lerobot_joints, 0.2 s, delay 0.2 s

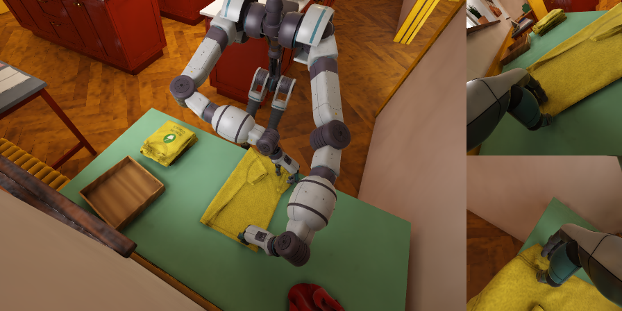R joints 92 6 -96 94 68 -47 1, 515 330 25, 1 1 -100, 1 100 1, 37, tips 21 30 153, 30 86 154, 6 87 155. L joints 88 31 -60 36 102 -83 -94, 872 335 21, 1 -1 -100, 0 100 -1, 32, tips 22 -32 153, 30 -84 154, 6 -84 154. Torso joints 486. Base. Camera 1131 350 974, -51 -26 -82, -48 88 2
{"right_j1.pos": 92.0, "right_j2.pos": 6.0, "right_j3.pos": -95.6, "right_j4.pos": 94.5, "right_j5.pos": 68.2, "right_j6.pos": -46.9, "right_j7.pos": 1.3, "right_grip.pos": 31, "right_thumb_x.pos": 21.2, "right_thumb_y.pos": 29.6, "right_thumb_z.pos": 153.3, "right_index_x.pos": 29.8, "right_index_y.pos": 86.4, "right_index_z.pos": 154.4, "right_middle_x.pos": 5.5, "right_middle_y.pos": 86.7, "right_middle_z.pos": 154.8, "left_j1.pos": 87.9, "left_j2.pos": 30.5, "left_j3.pos": -59.6, "left_j4.pos": 35.5, "left_j5.pos": 101.7, "left_j6.pos": -83.2, "left_j7.pos": -93.7, "left_grip.pos": 27, "left_thumb_x.pos": 21.5, "left_thumb_y.pos": -31.9, "left_thumb_z.pos": 153.4, "left_index_x.pos": 29.9, "left_index_y.pos": -83.9, "left_index_z.pos": 154.1, "left_middle_x.pos": 5.7, "left_middle_y.pos": -84.0, "left_middle_z.pos": 154.1, "t1.pos": 486.1, "forward.pos": 0.0, "left.pos": 0.0, "turn_left.pos": 0.0}

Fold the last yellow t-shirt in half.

{"right_j1.pos": 92.0, "right_j2.pos": 5.9, "right_j3.pos": -95.6, "right_j4.pos": 94.4, "right_j5.pos": 68.3, "right_j6.pos": -46.9, "right_j7.pos": 1.2, "right_grip.pos": 31, "right_thumb_x.pos": 21.3, "right_thumb_y.pos": 29.9, "right_thumb_z.pos": 153.3, "right_index_x.pos": 29.7, "right_index_y.pos": 86.0, "right_index_z.pos": 154.4, "right_middle_x.pos": 5.6, "right_middle_y.pos": 87.0, "right_middle_z.pos": 154.7, "left_j1.pos": 87.9, "left_j2.pos": 30.3, "left_j3.pos": -59.7, "left_j4.pos": 35.3, "left_j5.pos": 101.5, "left_j6.pos": -83.1, "left_j7.pos": -93.7, "left_grip.pos": 20, "left_thumb_x.pos": 21.4, "left_thumb_y.pos": -37.0, "left_thumb_z.pos": 153.4, "left_index_x.pos": 29.8, "left_index_y.pos": -78.5, "left_index_z.pos": 154.6, "left_middle_x.pos": 5.7, "left_middle_y.pos": -79.3, "left_middle_z.pos": 154.6, "t1.pos": 485.7, "forward.pos": -0.1, "left.pos": 0.0, "turn_left.pos": 0.0}
